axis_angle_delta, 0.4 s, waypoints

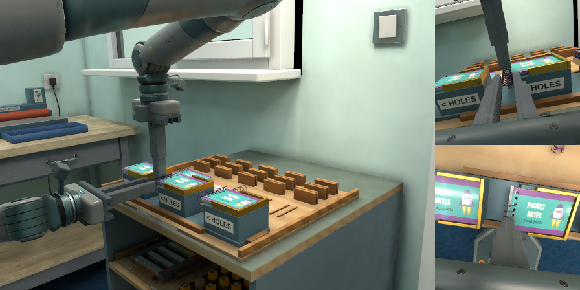R 532 79 101, 1 0 -100, 0 -100 0, 0. L 492 78 74, 100 0 0, 0 -100 -5, 19. Base. Camera 44 -651 360, 66 71 -23, 73 -68 -3

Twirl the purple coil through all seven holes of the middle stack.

left position: 0.2 0.0 -0.1; rotation: 1.00 0.00 0.00 60.7; gripper: 1.8
base: 0.0 0.0 0.0
